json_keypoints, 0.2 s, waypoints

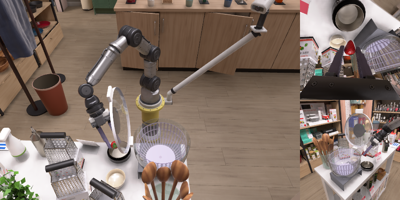R 412 -153 127, 44 41 -80, -35 90 26, 32. Camera 915 -9 828, -74 1 -68, 1 100 0
{"arm": {"points": [359.1, -201.9, 223.0, 420.8, -176.6, 119.8, 402.5, -129.8, 133.6]}}

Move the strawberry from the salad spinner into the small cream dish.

{"arm": {"points": [413.3, -206.4, 203.7, 470.4, -182.7, 97.7, 443.5, -139.4, 105.5]}}
